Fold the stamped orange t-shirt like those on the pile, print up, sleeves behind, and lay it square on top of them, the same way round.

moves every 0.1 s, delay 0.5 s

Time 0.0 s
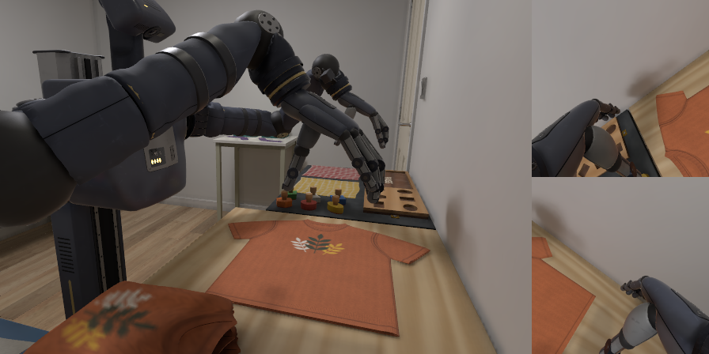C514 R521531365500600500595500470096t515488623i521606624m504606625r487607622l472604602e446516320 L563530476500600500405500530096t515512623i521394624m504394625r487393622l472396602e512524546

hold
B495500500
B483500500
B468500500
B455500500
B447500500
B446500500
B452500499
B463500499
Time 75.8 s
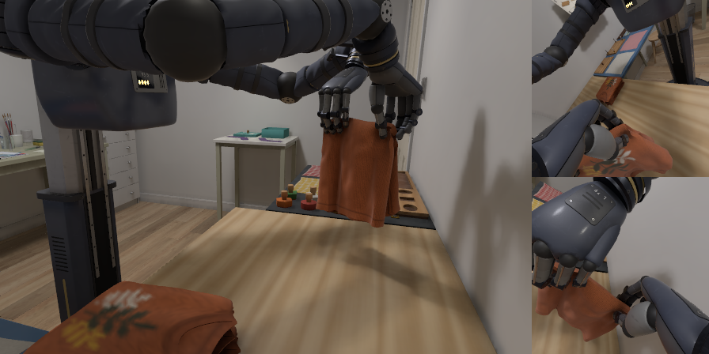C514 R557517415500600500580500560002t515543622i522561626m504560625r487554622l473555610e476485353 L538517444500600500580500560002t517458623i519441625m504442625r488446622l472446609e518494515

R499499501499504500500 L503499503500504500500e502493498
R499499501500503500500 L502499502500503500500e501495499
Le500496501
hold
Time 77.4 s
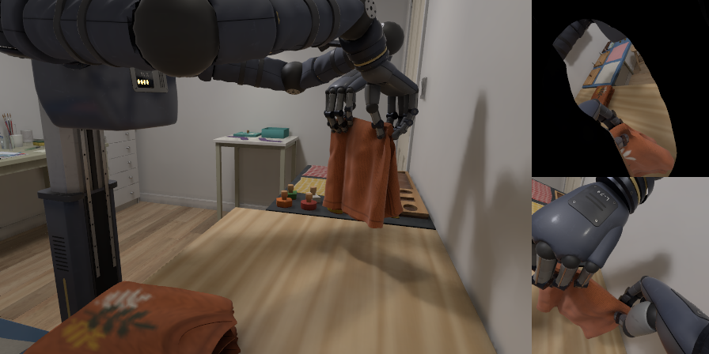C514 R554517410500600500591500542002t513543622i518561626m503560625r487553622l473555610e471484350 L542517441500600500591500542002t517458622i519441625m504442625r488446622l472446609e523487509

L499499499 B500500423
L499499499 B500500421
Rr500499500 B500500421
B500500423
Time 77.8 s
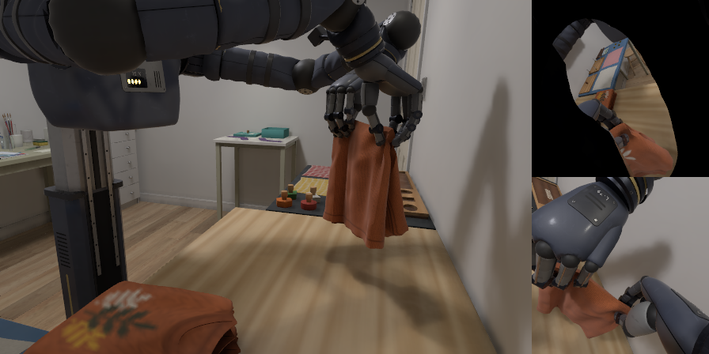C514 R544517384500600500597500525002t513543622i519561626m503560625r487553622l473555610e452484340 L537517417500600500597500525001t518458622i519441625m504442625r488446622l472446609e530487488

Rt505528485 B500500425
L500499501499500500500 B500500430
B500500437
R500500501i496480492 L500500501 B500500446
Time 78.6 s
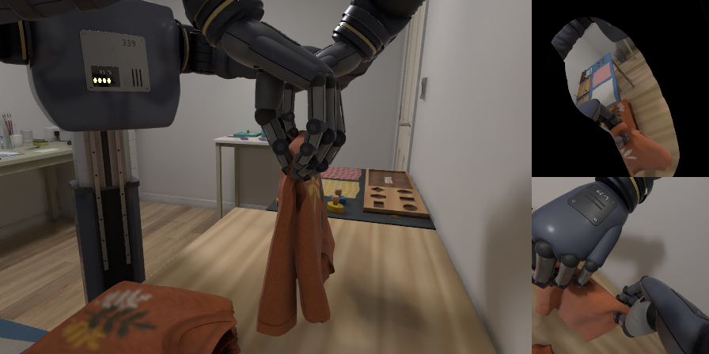C514 R500517331500600500598500481002t514543622i524559626m503561626r487553622l473555610e398484331 L508517364500600500598500481001t519457622i519441626m504442625r488447622l472446609e533487431

R502500501 L502500502
hold
hold
hold
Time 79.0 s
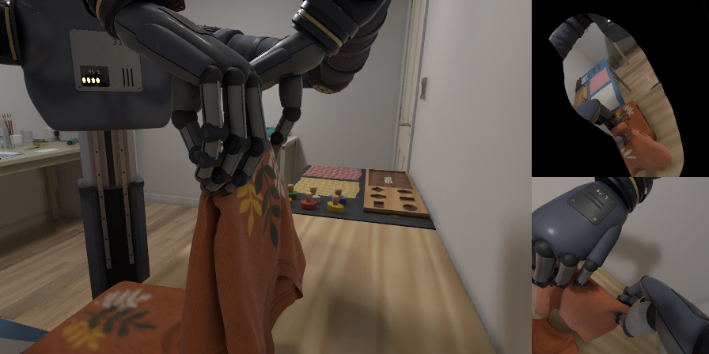C514 R486517321500600500596500471002t513543622i522560626m503561626r487553622l473555610e384484333 L497517353500600500595500470001t519457622i519441626m504442625r488447622l472446609e529487417

hold
Ri498479491
hold
hold
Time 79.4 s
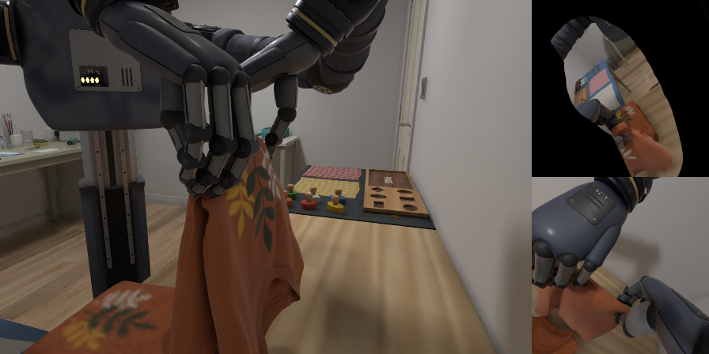C514 R486517321500600500595500470002t513543622i522560626m503561626r487553622l473554610e384484333 L498517353500600500595500470001t519457622i519441626m504442625r488447622l472446609e529487417

hold
hold
hold
hold
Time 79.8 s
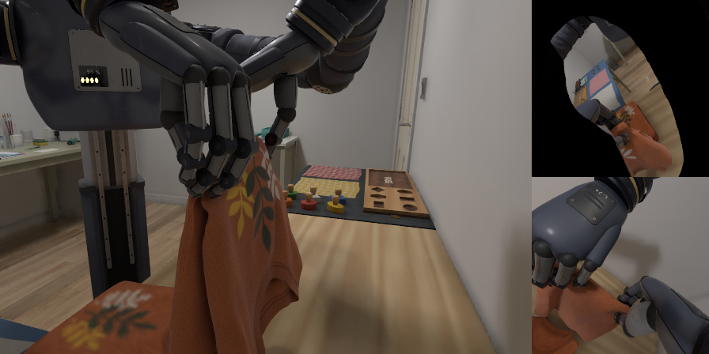C514 R486517321500600500595500470002t512543622i520560626m503561626r487553622l473554610e384484333 L497517353500600500595500470001t519457622i519441626m504442625r488447622l472446609e529487417

hold
hold
hold
hold
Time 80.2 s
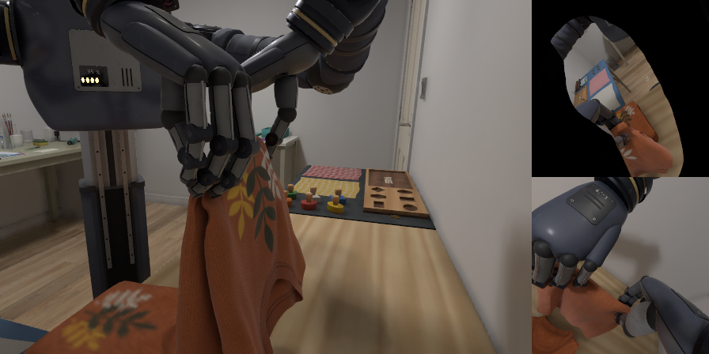C514 R486517321500600500595500470002t512543622i519560626m503561626r487553622l473554610e384484333 L497517353500600500595500470001t519457622i519441626m504442625r488447622l472446609e529487417

hold
hold
hold
hold
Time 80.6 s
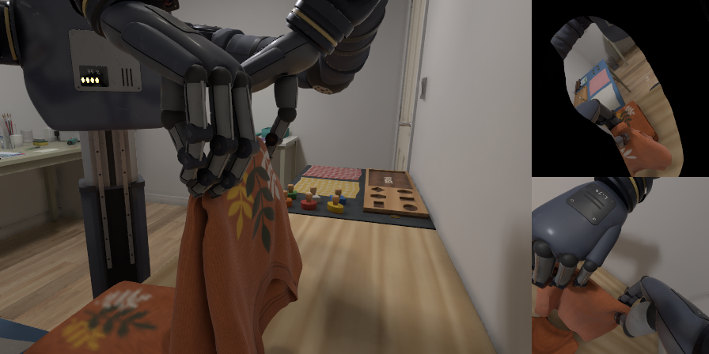C514 R486517321500600500595500470002t512543622i519560626m503561626r487553622l473554610e384484333 L498517353500600500595500470001t519457622i519441626m504442625r488447622l472446609e529487417

hold
R502502500 L502502500
R503504500 L504504500
R504506500 L505505500
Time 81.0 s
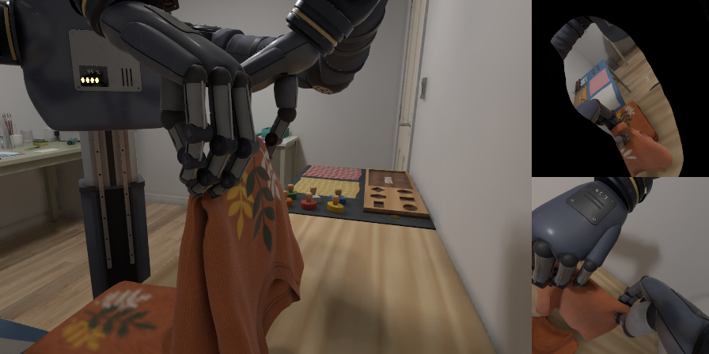C514 R486517321500600500595500470002t512543622i519560626m503561626r487553622l473554610e384484333 L497517353500600500595500470001t519457622i519441626m504442625r488447622l472446609e529487417

R505506499 L504506499
R505506499 L504507499
R504507500 L504507499
R504508500 L504507500
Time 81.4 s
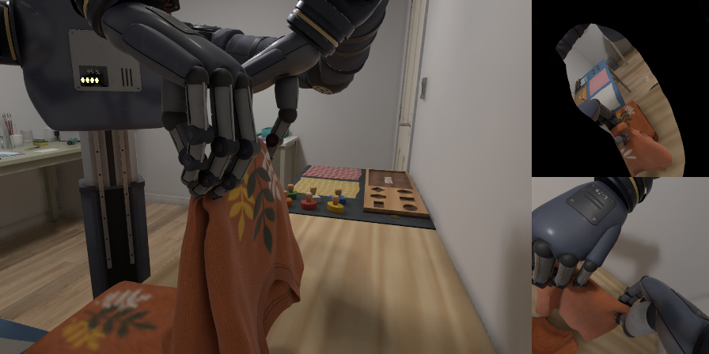C514 R486518321500600500595500470002t512543622i519560626m503561626r487553622l473554610e385484333 L498518353500600500595500470001t519457622i519441626m504442625r488447622l472446609e529487417

R504508499 L504507500
R503508500 L503508500
R502509500 L502509500
R501510500 L501510500
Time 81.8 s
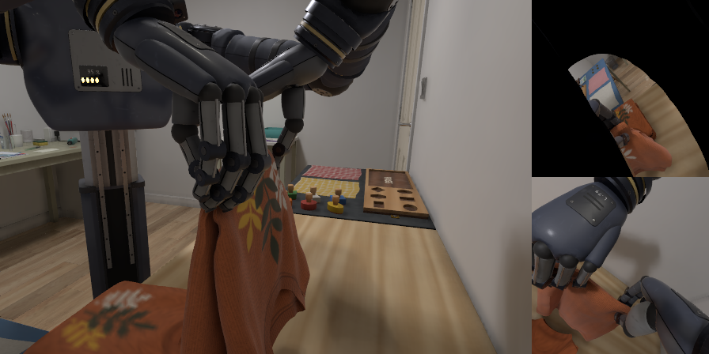C514 R488521321500600500595500470002t512543622i519560626m503561626r487553622l473554610e386485334 L500521353500600500595500470001t519457622i519441626m504442625r488447622l472446609e529489417

R500510500 L501510500
R500511500 L500511500
R499512500 L499512501
R498513501 L498513501
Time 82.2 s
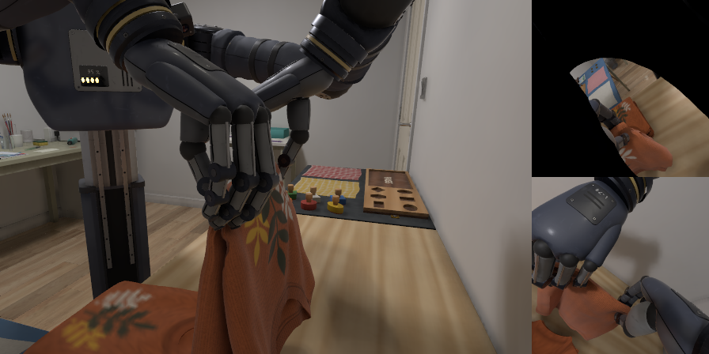C514 R490525320500600500595500470002t512543622i519560626m503561626r487553622l473554610e388487334 L502524352500600500595500470001t519457622i519441626m504442625r488447622l472446609e529490417

R497513501 L498513501
R497511501 L497511501
R497509501 L496509501
R496507501 L495507501
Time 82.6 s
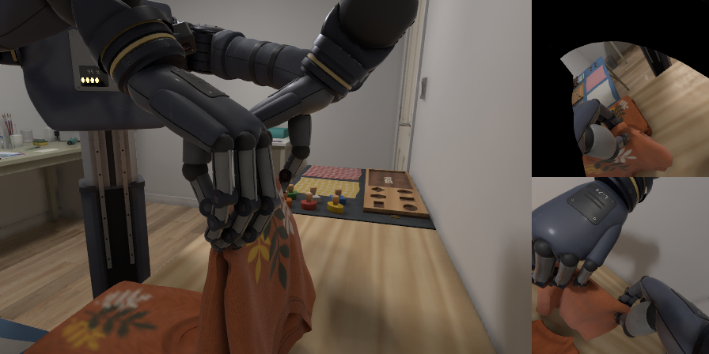C514 R490529320500600500595500470002t512543622i519560626m503561626r487553622l473554610e387490335 L502529352500600500595500470001t519457622i519441626m504442625r488447622l472446609e529492418

R494505502 L494504502
R491503503500500499500 L491503503499500499500
R488502503499500498500 L489502504499500498500
R486501504499500498500 L487502504500500498500
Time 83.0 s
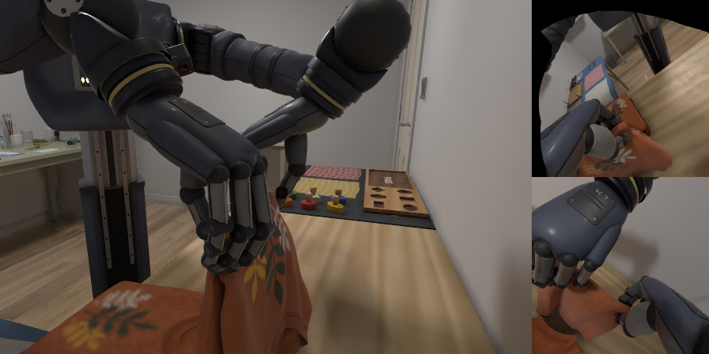C514 R489534321500600500595500470002t512543622i519560626m503561626r487553622l473554610e386493335 L501534353500600500595500470001t519457622i519441626m504442625r488447622l472446609e529495418

R486502504500500498500 L486502504500500498500
R486503504500500498500e483501497 L486502504499500498500e502499503
R487502504500500498500 L487502504499500498500
R488502504499500498500 L488502504
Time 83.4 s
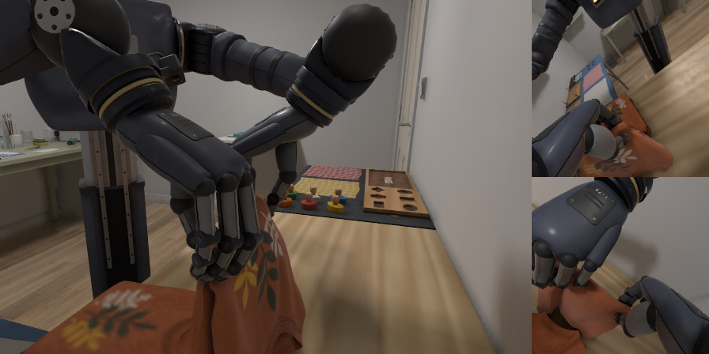C514 R485536322501600499595498470002t512543622i519560626m503561626r487553622l473554610e382495334 L497536354501600499595498470001t519457622i519441626m504442625r488447622l472446609e529497419

R489503503499500498500 L489503504500500499500
R489504503 L490503503499500498500
R490504503500500498500 L490503503499500498500
R490503503 L490503503499500498500
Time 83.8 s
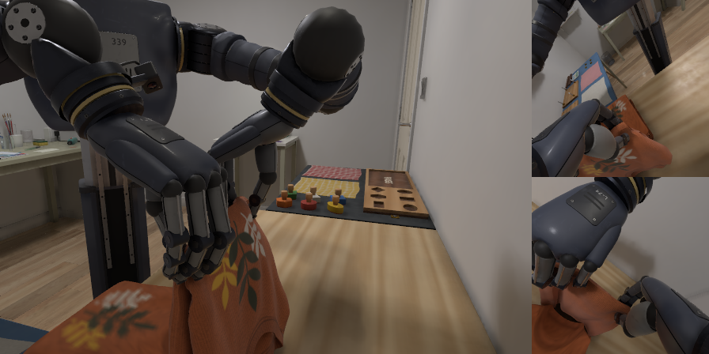C514 R480537324504600499595495470002t512543622i519560626m503561626r487553622l473554610e374496333 L491537355505600498595495470001t519457622i519441626m504442625r488447622l472446609e529497420

R490503503500500498500 L490503503
R491504503500500498500 L490504503500500499500
R492504503 L492504503500500498500
R492503502499500499500 L492503503499500498500
